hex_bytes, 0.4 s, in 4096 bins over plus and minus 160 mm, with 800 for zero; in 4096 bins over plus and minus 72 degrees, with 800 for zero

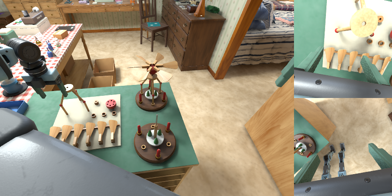R 384 208 239, 0 100 0, 93 0 -38, 110. L -414 424 436, 0 100 0, 100 0 9, 84. Base. Camera 616, 0 71 70, 100 0 0

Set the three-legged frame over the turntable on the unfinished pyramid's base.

80080080080080080000098F88D7827FF8007A23B8800800800
